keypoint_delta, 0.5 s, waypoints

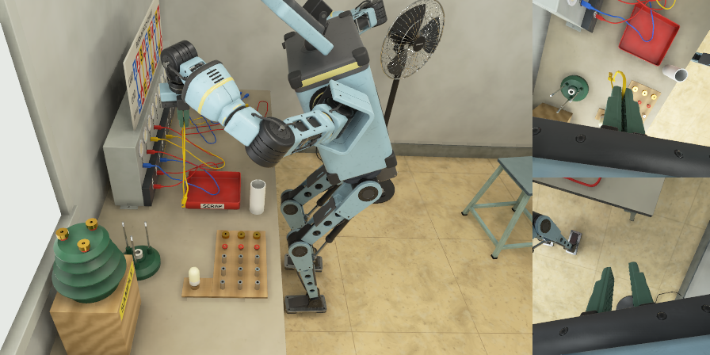R 182 1015 1984, -22 97 -12, -50 0 86, 22. L -191 724 1100, -2 99 13, 98 -1 22, 3. Base. Camera 1117, 4 64 77, 100 -6 0

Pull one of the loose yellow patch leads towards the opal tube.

R500500500 L500500500496500499505500501 B496483500
